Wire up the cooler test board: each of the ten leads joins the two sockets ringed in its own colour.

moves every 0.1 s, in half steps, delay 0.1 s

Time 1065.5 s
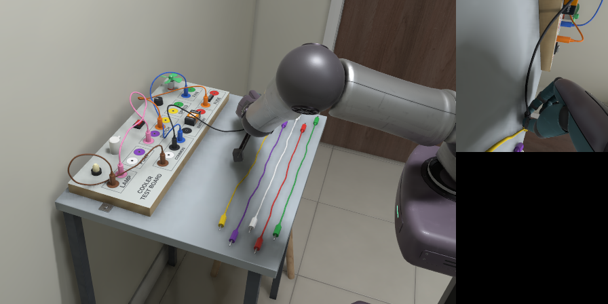C538 R536676516558556559430499571001t515536625i516559627m506544575r490540566l479540559e537584404

R502500500t501509496m500500497r500500497l501500497
R502500500t501508498i501493498m500500497
Rm500500497r500500497l501500498
Rt501507498m500500497r500500497l500500498
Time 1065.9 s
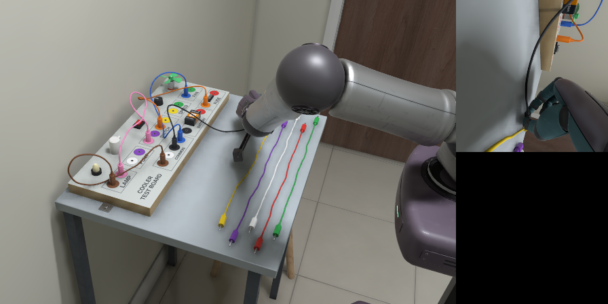C538 R536676516558556559430499571000t515536624i516558626m507544572r490540563l479540557e537584404

Rm500500497l500500498
Rm500500497r500501498l500500498
hold
R502492500m500500497r500501498l500501498
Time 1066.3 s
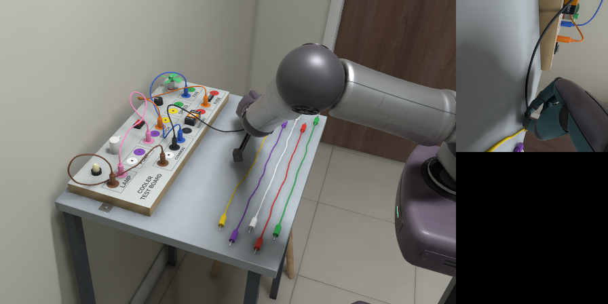C538 R536676516558556559430499571000t515536624i516558626m507544568r490541560l479540554e537584404

R502478500
R502456500
R500430500
R494406497495502505500
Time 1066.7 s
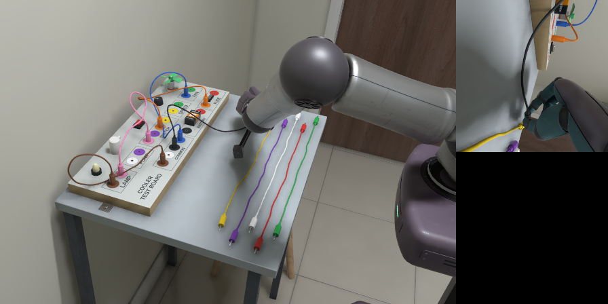C538 R536674516558556559430499571000t515536624i516558626m507544566r491541558l479541553e538581404

R481386493484506516500
R468380487471510530500
R452390481459512544500
R439408477451514555500
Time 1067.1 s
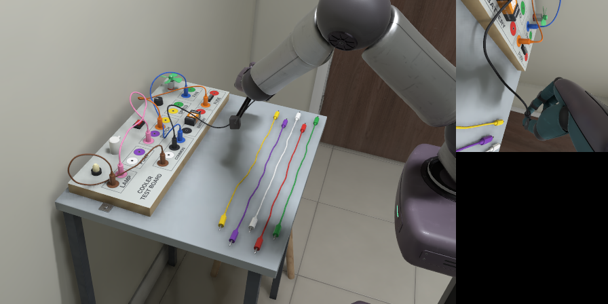C538 R532656514554567551432499573000t515536624i516558626m507544565r491541558l479541553e549561410

R429428473447516561500
R425444471446516565500
R422458468448516567500t501508498i501491497r499501499
R422470466449516569500t501510497i501490496m500501499l500501499
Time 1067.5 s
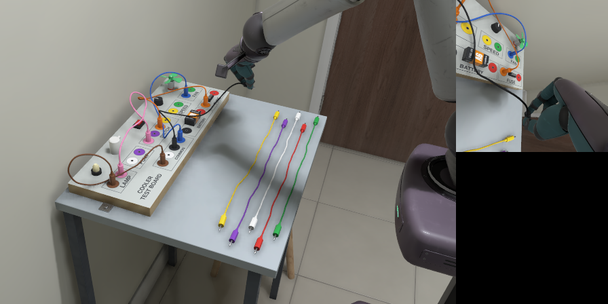C538 R520645508531592524439500579000t515536624i516558626m507544565r490541558l479541553e569541426

R422484464451518572500t501511497i502488496m500501498r499501498
R422494464453518574500t501513496i502488496l500501499
R420506464455518574500t502514495i503486495r500501499
R422520464457516572500t502515495m500500499
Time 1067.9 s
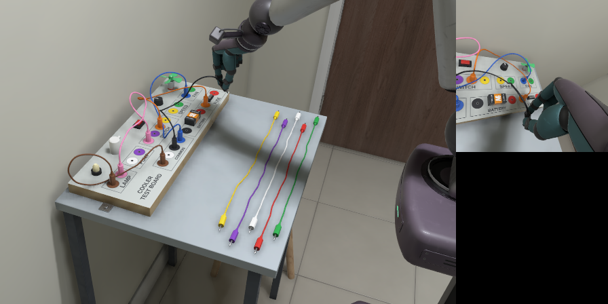C538 R506643501493600496447500585000t515536624i516557626m507545564r490542557l478542552e580537437

R422538464459516571500i502485494
R432558466467514562500t502514495
R448578472475510545500
R465584479486506526500
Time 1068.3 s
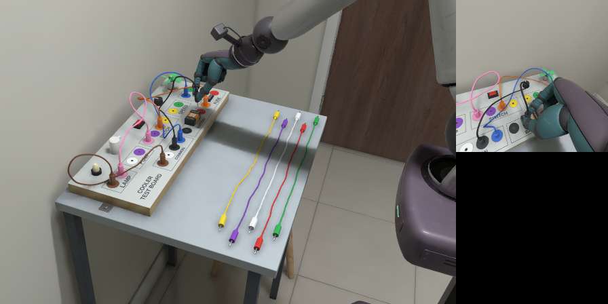C538 R492648495457587478454500589000t515536624i516557626m507545563r490543556l478542551e583540451

R482580487
R493558493t502510497i502490496l500500499
R501534496t501506498i501494498
Rm500500501l501499501
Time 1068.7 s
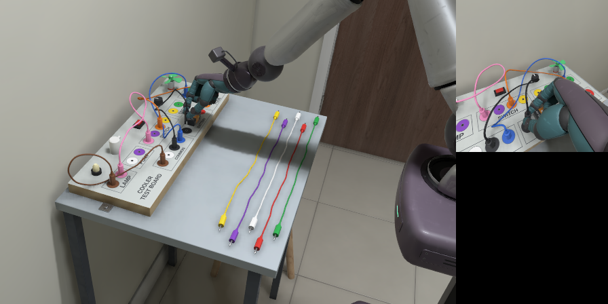C538 R488660493450583475456500590000t515536624i516558626m507545563r490543556l478542551e576548459

Ri501493498r500500501
Rm500500502
hold
hold
hold
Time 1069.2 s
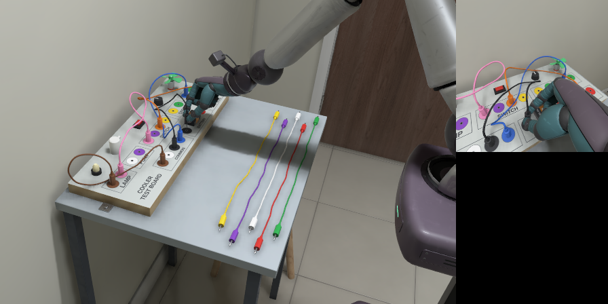C538 R488661493450583475456500590001t515536624i516558626m507545565r490543557l479541552e575549460

hold
hold
R500498498
hold
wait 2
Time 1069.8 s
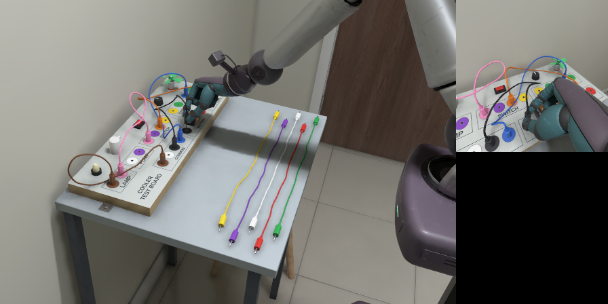C538 R488661493450583475456500590001t515536624i516558626m507545565r490543557l479541552e575549460

R502500500t501507498i501492497
R502502500502500500500t501508498i501491497
R504504499m500500499
R505506497504500501500
R505506497504500503500
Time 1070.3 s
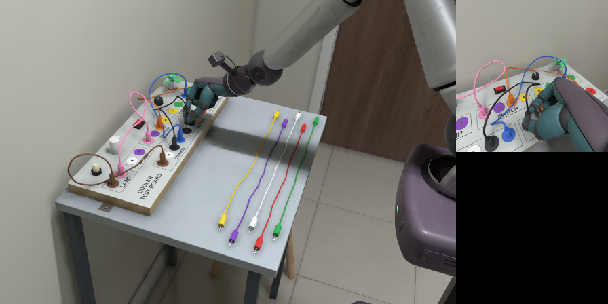C538 R488662493450583475456500590001t515536624i516558625m507545565r490543557l479541552e575549460

R504508499
R502508498
R502508500502500500500
R502508498e487504492
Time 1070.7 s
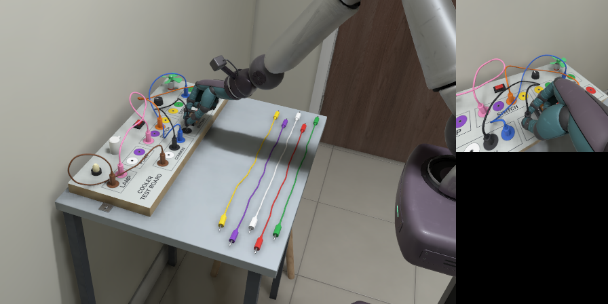C538 R488663492449583477456498590001t515536624i516558625m507545564r490543557l479541552e574550459

R502508498
R502510498
R502510500
R502512500t501509497r500500499l500501499
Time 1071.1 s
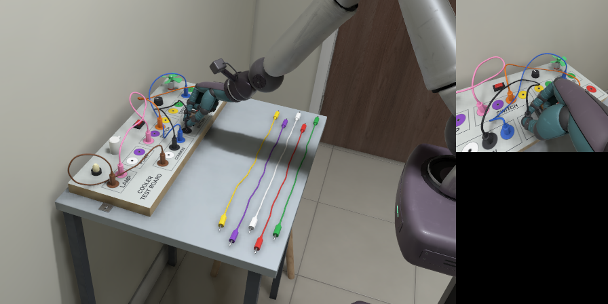C538 R488664492449583477456497590001t515536624i516557625m507545564r490543557l479541552e572551459

R502510498t501511497i502490497m500500499
Rt501513496i502488496
R502504498t501514495i502486495
Rt501515495i502484494
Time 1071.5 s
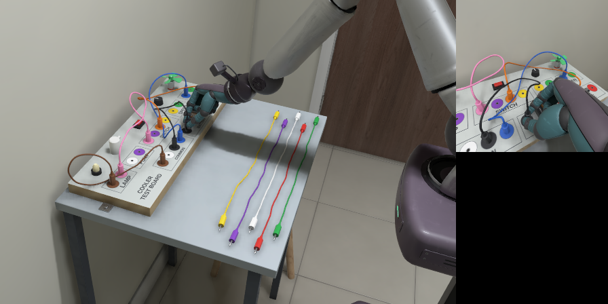C538 R488666492449583477456497590000t516536624i516558626m507545564r490543557l478542551e571551459

Rt501517494i503482493
Rm500500499r500501499
Rt501509497i502490497r500500499
R502502498t500501500i500499500m500500501r500499500
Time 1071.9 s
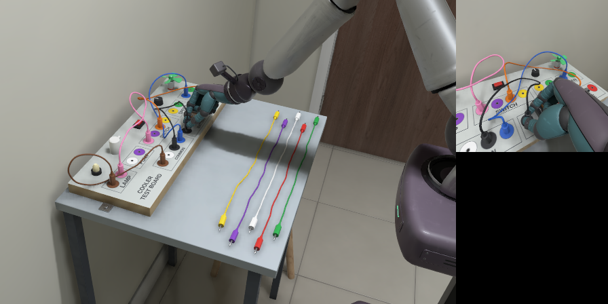C538 R488666493449583477456497590000t516537624i516557626m507545563r490543556l478542551e571552459

R502500500t500498500i500502500m500500501
Rt500496500i499504500
R500496500503500492500r500501500
R498488500509500479500
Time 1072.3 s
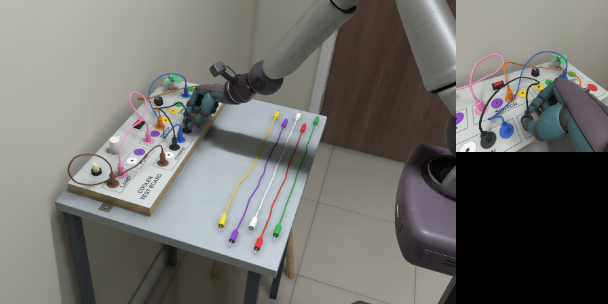C538 R488666493449583477456497590004t516533624i515561626m507545564r490542556l478542551e571552459

R494480497515500464500m500498503r500498503l500499501
R491476495519502454500t499499500m500500504r500498506l501498505
R489474494521502451500m499499506l500499504
R489472494521502451500l501498504
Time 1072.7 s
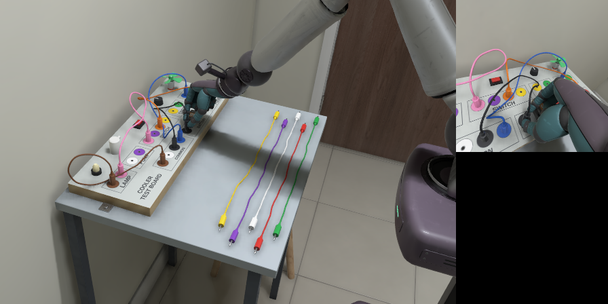C538 R488665493466593484456499590006t515532624i515562626m507544567r490541561l479540554e565549446

R490474497518500458500m500500502r500500502l501498503
R494482497512500473500m500500502r500500502l501499504
R498490500m500500502r500500502l500500502
Rm500500502r500500502
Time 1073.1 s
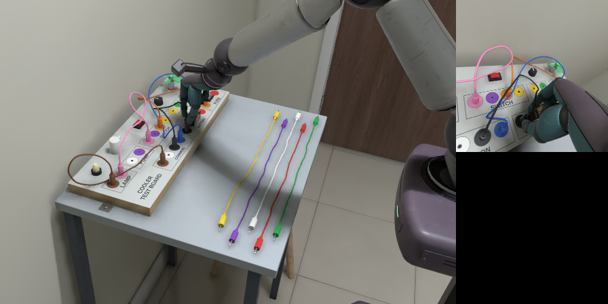C538 R487661492485599493456500590006t515532624i515562626m506544570r490541564l479538558e557552427

R502498502m500500502l500500501
Rm500500502
Rt500504500i501493499m500500502
R502500500t500505500
R504502501i501494500
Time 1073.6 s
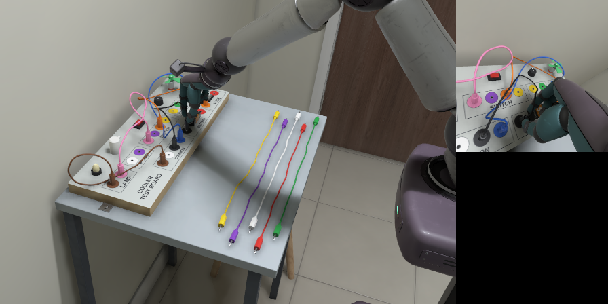C538 R487661492487599494456500590005t515532624i515561626m506543574r490541565l479539560e556552425

Rt500504500i500496500
Rt500504500i501496500
Rt500502500
R502500500t500504498i501494498
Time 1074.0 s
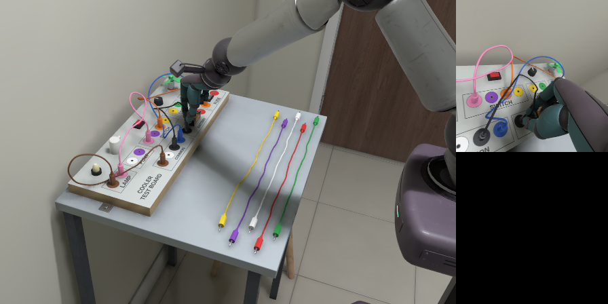C538 R487661492487599494456500590000t515537625i516555626m506543574r490541566l479539560e556552425

R502506500t500509497i501489497m500500497r500500498l500501498
R502512500t501513496i502487495r500500497l501500497
R502512500m500500497l501500497
R502512500i502488495m500500497r500500497l501501497
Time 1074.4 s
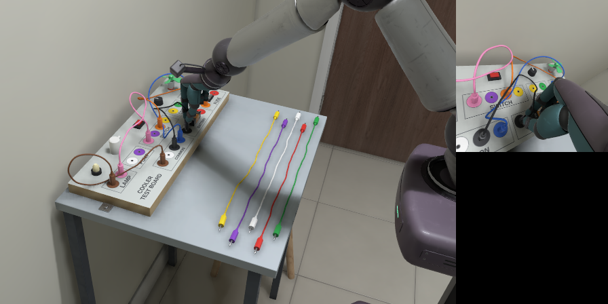C538 R487661492487599494456500590000t515537624i516553626m506544572r490541564l479539558e556552426

R502510500500500498500m500500497r500500497l501500497
Rm500500497l500500498
Rm500500497r500500497l500500498
R504508499
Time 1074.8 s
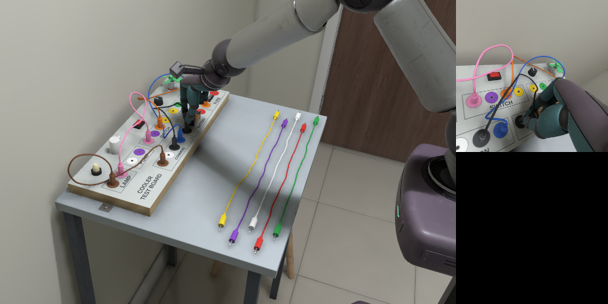C538 R487662493487599494456500590000t515538624i516553626m507544568r490541560l479539554e555553425

R504510499m500500497r500501497l500501498
R505518497
R505524497
R505528497m500501498r499501499l500501499
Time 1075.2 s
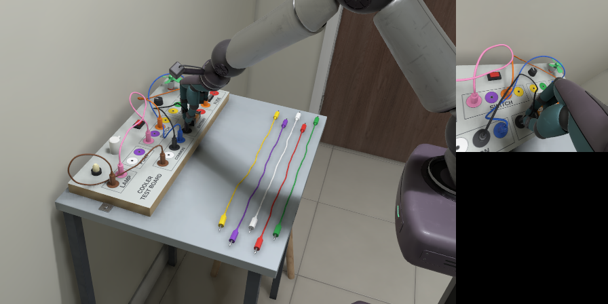C538 R487663493487599494456500590000t515538624i516553626m507544565r490541557l479540552e555553425

R506528499
R506534499
R506536499
hold
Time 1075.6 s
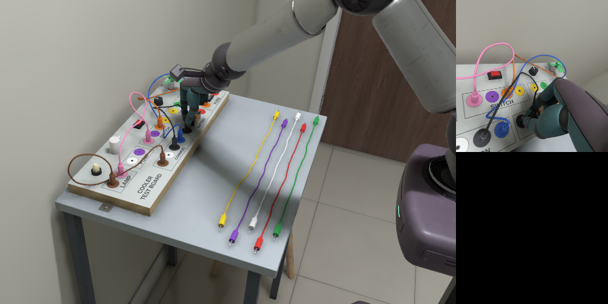C538 R487663493486599495456499590000t515537624i517552625m507545563r490542556l478541551e554554425

R504528499
R504512499
R504504499
R504502499
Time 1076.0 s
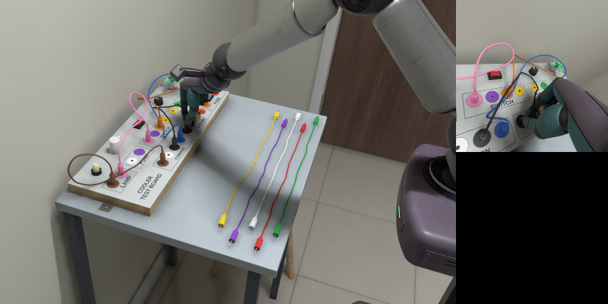C538 R487663493486599494456499590000t515537625i517552625m507545563r490542556l478541551e554554426

hold
hold
hold
R502498500
hold
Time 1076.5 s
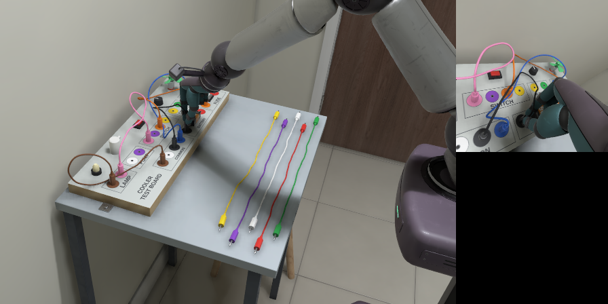C538 R487663492487599494456500590000t515537625i516552625m507545563r490542556l478541551e555554425

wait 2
Ri502489496r500501500
Rt501507498i501495498m500500502r500500502l500500501
Rt500498499i499505499m500499504r500499504l501499503
Rt500494500i498510500m500499510r500499505l500499505
Rt501493500i499511500r500499504l500499504
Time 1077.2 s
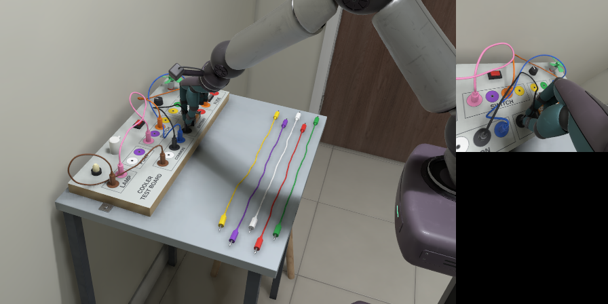C538 R487663492488599494456500590000t515536624i516554625m507544565r490542558l478541553e555554425

Rt500495500i499507500
Rt500498500i500502500m500500502r500500502l500500502
Rr500500502
R504496501r500500502l501500502
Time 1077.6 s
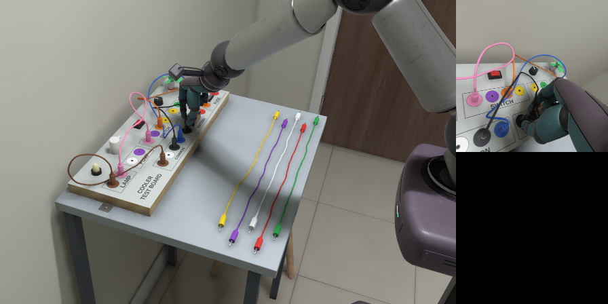C538 R487663492488599494456500590008t515530624i515563625m507544574r490541563l478540557e555554425

R504484499r500500502
R507468497
R510444489500502500500r500499501l500499501
R516428476500510500500r500499501
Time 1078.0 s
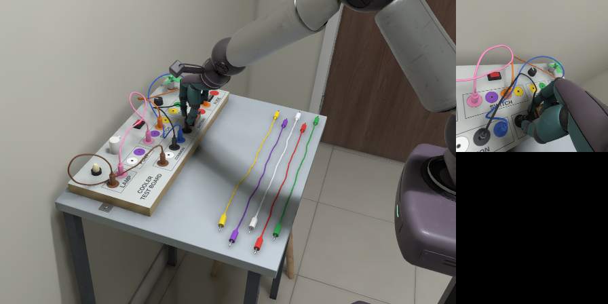C538 R487661492488599494456500590008t515530624i516563625m507543574r490541565l479540559e556552425

R521426457500532500500
R526436437500554498500
R525452427501572494500
R524464423501580490500
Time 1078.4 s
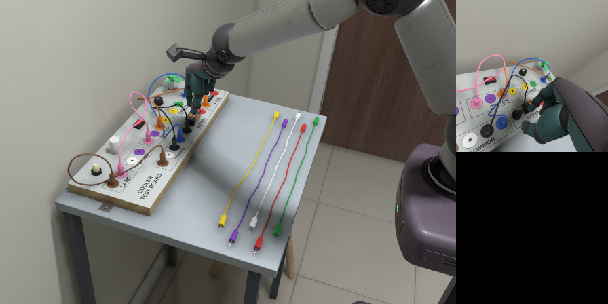C538 R490650485487599496473501596008t515530624i516563625m507543574r490540566l478539560e559549412

R523472425502584484500
R523480427501586478500
R523486429498586473500
R520490430492584473500
